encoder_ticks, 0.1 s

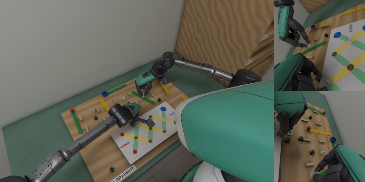R joints 74 53 -61 102 81 -66 -11, 543 -153 874, -2 -5 -100, 58 81 -6, 0, tips 15 39 124, 17 55 125, 7 44 64, -9 41 57, -21 40 52. L joints 97 40 -96 119 62 -49 35, 447 -28 855, 2 -3 -100, -59 81 -4, 10, tips 16 -29 125, 15 -65 126, 7 -43 68, -10 -42 60, -22 -40 55. Torso joints 191. Base. Camera 109 220 1502, 54 -41 -73, -59 -81 2
2890,2654,1351,3213,2975,1295,1920,0,15,39,124,17,55,125,7,44,64,-9,41,57,-21,40,52,3152,2507,953,3407,2750,1486,2443,10,16,-29,125,15,-65,126,7,-43,68,-10,-42,60,-22,-40,55,191,0,0,2048

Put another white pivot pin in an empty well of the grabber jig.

2889,2686,1328,3329,2945,1291,2022,0,16,49,120,18,44,121,7,45,63,-10,42,56,-21,40,51,3155,2519,964,3349,2779,1484,2429,11,16,-28,125,15,-65,126,7,-43,73,-10,-40,65,-21,-39,58,191,0,0,2048
